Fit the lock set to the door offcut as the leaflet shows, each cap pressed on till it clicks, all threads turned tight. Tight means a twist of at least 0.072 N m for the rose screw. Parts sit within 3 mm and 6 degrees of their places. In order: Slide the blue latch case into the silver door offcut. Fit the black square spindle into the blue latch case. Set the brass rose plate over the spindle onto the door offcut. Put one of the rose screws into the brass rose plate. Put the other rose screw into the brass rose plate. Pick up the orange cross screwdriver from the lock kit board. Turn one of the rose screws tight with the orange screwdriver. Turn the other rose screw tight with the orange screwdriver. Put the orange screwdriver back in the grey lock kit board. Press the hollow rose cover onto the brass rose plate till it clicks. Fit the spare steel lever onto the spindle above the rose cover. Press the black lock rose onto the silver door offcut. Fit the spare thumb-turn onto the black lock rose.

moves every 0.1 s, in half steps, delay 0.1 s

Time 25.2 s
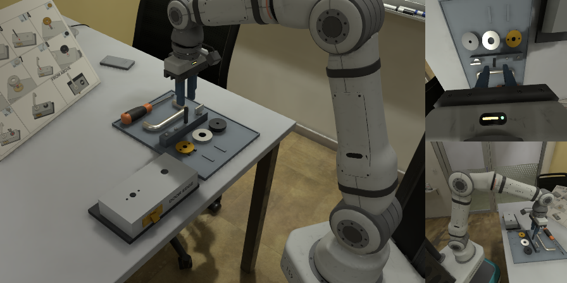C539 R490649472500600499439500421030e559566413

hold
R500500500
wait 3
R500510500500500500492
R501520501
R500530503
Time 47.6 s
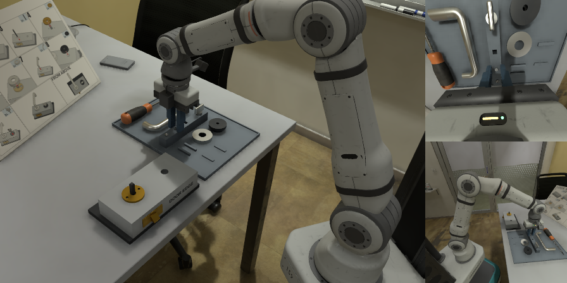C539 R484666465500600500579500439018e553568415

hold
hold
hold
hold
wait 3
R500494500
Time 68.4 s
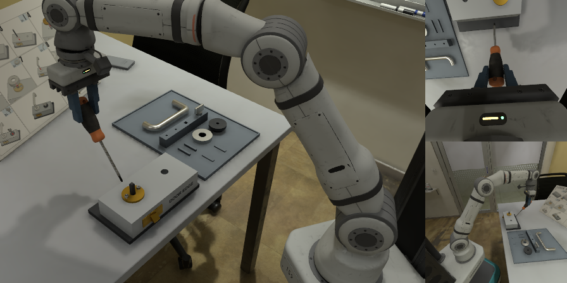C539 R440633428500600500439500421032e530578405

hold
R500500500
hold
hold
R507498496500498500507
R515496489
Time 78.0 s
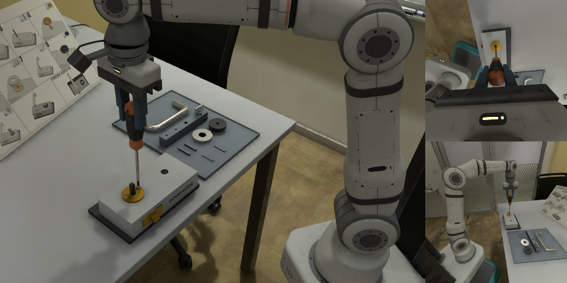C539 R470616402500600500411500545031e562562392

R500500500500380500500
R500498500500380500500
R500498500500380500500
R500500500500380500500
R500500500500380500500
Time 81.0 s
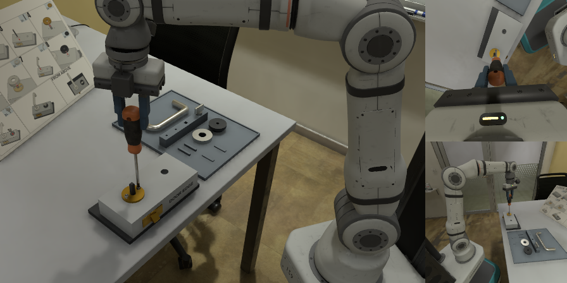C539 R470618402500600500593500463031e562562392

R500504500500622500500
R500504500500622500500
R499504501500624500500
R499504501500618500500
R499504501500590500500
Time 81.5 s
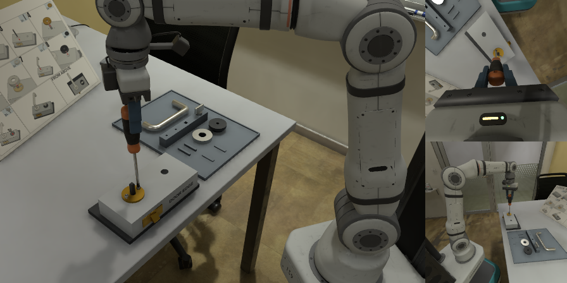C539 R470618402500600500523500403031e562562392

R500504500500562500500
R500504500500546500500
R500504500500542500500
R500504500500542500500
R500504500500546500500
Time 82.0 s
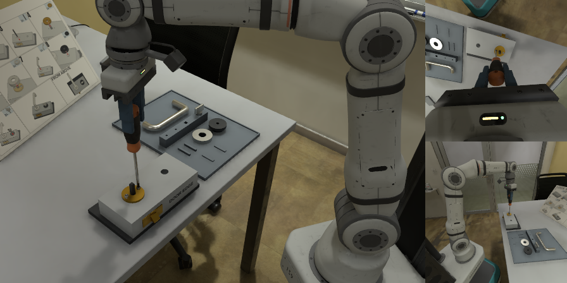C539 R470618402500600500466500406031e562562392

R499504501500572500500
R499504501500602500500
R499504501500618500500
R500504500500622500500
R500504500500622500500
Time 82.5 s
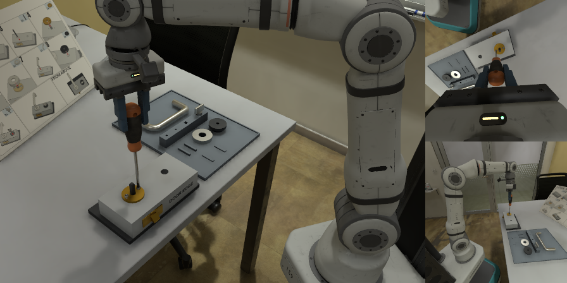C539 R470618402500600500413500451031e562562392

R500504500500622500500
R499504499500622500500
R499504499500624500500
R500504500500624500500
R499504501500614500500
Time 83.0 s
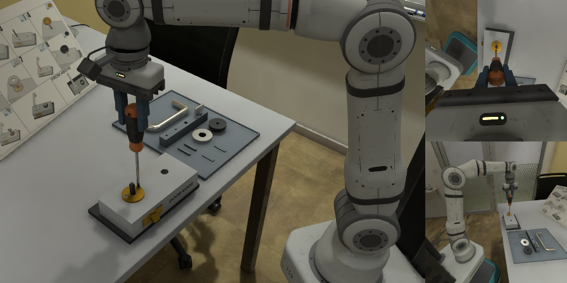C539 R470618402500600500415500553031e562562392

R499496501500574500500
R500490500500524500500
R500490500500460500500
R500494500500410500500
R500500500500386500500
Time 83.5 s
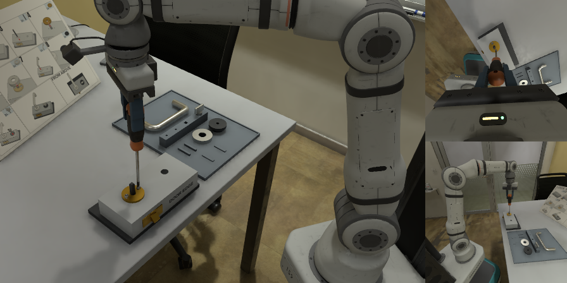C539 R470617402500600500444500583031e562562392

R500498500500380500500
R500498500500380500500
R500500500500380500500
R500500500500380500500
R500498500500380500500
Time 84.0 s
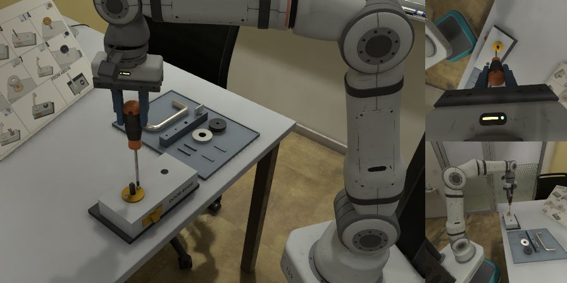C539 R470617402500600500400500493031e562562392

R500500500500380500500
R500500500500380500500
R500498500500380500500
R500498500500380500500
R500500500500380500500
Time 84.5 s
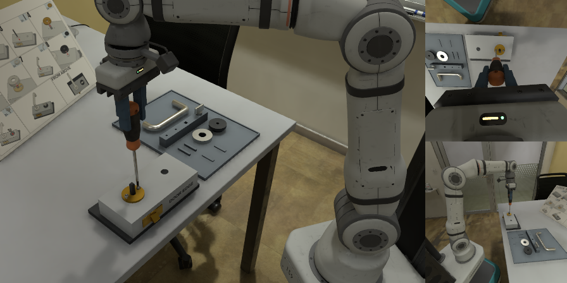C539 R469617402500600500458500409031e562562392

R501500501500380500500
R500500500500380500500
R501498499500380500500
R500498500501380501500
R500500500501380501500
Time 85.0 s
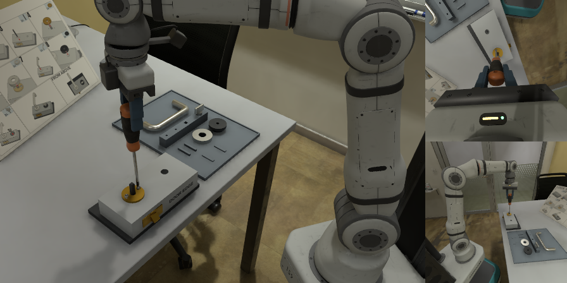C539 R470617402500600500568500427031e562562392

R500500500500380500500
R500500500500380500500
R500498500500380500500
R501500501500388500500
R500506500500428500500
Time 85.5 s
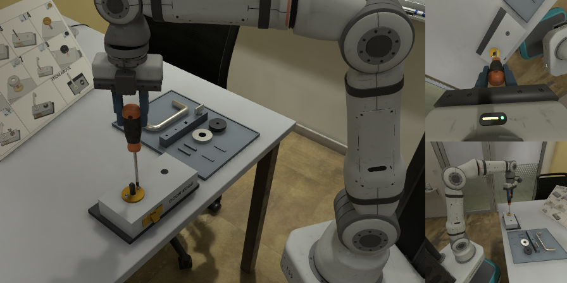C539 R470617402500600500599500514031e562562392

R500514500500470500500
hold
hold
R500504500
hold
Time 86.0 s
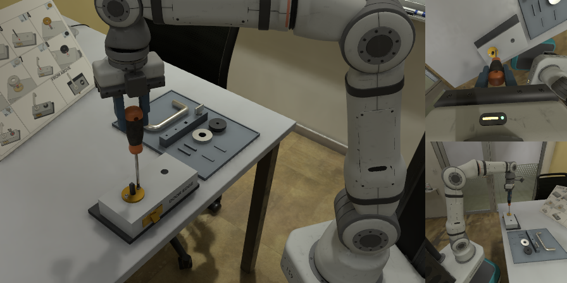C539 R470618402500600500589500545031e562562392

R500504500500508500500
R500504500500548500500
R500504500500592500500
R500504500500616500500
R499504501500622500500
R499504501500622500500
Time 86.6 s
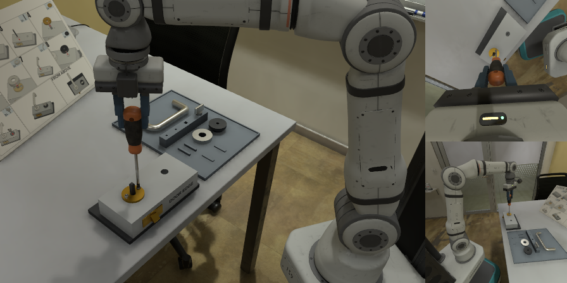C539 R470618402500600500599500484031e562562392

R499504501500622500500
R500506500500624500500
R500506500500624500500
R500506500500622500500
R497506500500622500500
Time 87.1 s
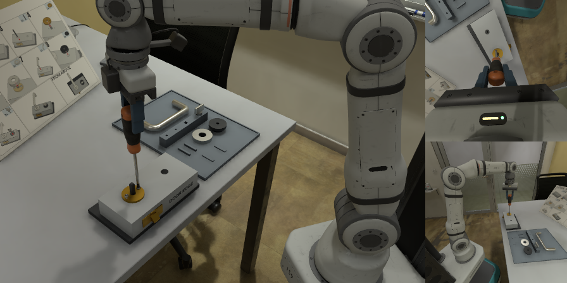C539 R470618402500600500543500410031e563562392

R497506500500622500500
R499506501500622500500
R499506501500622500500
R499506501500622500500
R499506501500622500500
